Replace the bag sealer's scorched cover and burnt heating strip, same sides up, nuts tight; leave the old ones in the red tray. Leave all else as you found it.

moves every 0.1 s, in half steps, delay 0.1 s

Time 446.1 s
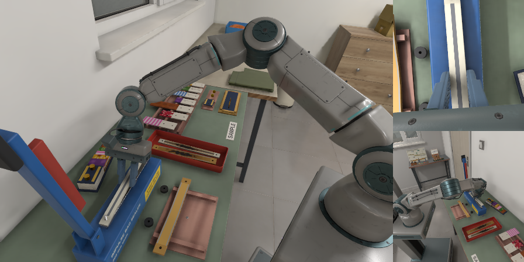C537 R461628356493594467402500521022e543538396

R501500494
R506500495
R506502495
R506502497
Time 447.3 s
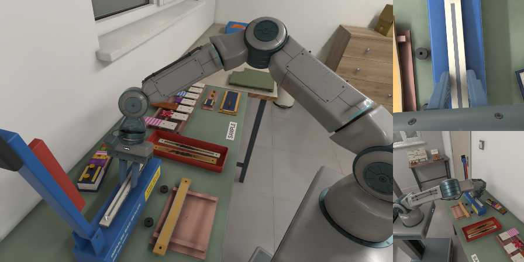C537 R462629356492593465403500522022e544539397

R496516500
R496516498
hold
R498506500
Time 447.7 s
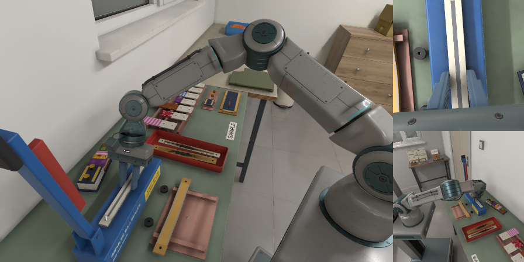C537 R462631355492593465403500522022e543540397

hold
hold
R500500500500500500500
hold
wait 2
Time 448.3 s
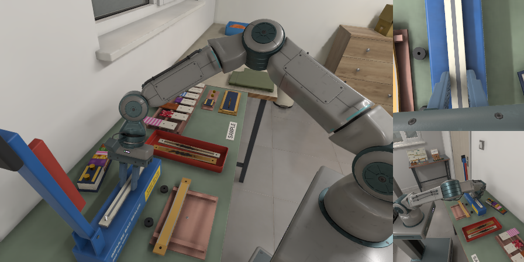C537 R462631355492593465403500522022e544540397

R500500500500500500514
hold
hold
hold
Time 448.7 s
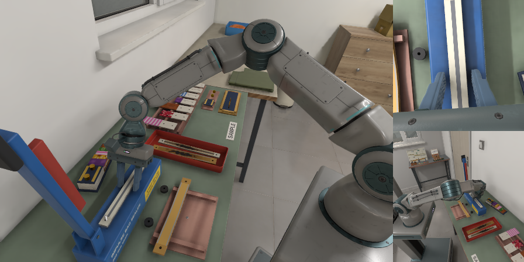C537 R462631355492593465403500522036e544540397

R500494500
R498476500502500500500
R503460494
R521454474
R545462449
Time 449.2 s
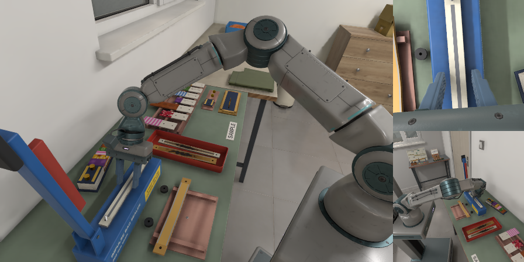C537 R462626354492594466403499522036e545534396

R563476427498500500500
R575492412496500500520
R580500405496500500500
R581506409496500500500
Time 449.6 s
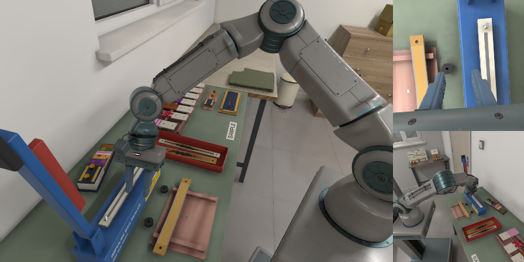C537 R476622339491593465403499523055e550523392

R570526420496502500500e500478480
R554550438496502500500e484500484
R528566465496500500500e471520489
R511570487
